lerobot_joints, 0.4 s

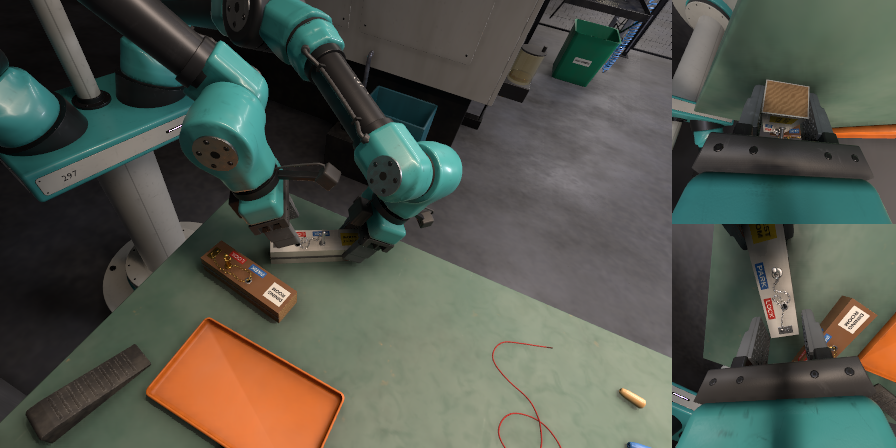R joints -20 45 96 -20 28 -11, 695 -28 83, 26 27 -93, 70 -71 -1, 42. L joints -12 72 40 3 87 -120, 773 61 24, -32 -31 -90, 71 -70 -1, 45. Camera 941 -280 508, -34 56 -76, 78 62 11
{"right_j1.pos": -20.3, "right_j2.pos": 44.7, "right_j3.pos": 96.0, "right_j4.pos": -19.6, "right_j5.pos": 27.5, "right_j6.pos": -10.5, "right_grip.pos": 45, "left_j1.pos": -11.9, "left_j2.pos": 71.6, "left_j3.pos": 39.5, "left_j4.pos": 3.0, "left_j5.pos": 87.2, "left_j6.pos": -120.0, "left_grip.pos": 47}

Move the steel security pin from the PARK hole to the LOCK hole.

{"right_j1.pos": -21.1, "right_j2.pos": 49.6, "right_j3.pos": 89.2, "right_j4.pos": -18.6, "right_j5.pos": 29.8, "right_j6.pos": -11.8, "right_grip.pos": 30, "left_j1.pos": -12.0, "left_j2.pos": 71.6, "left_j3.pos": 39.6, "left_j4.pos": 2.8, "left_j5.pos": 87.2, "left_j6.pos": -120.0, "left_grip.pos": 36}
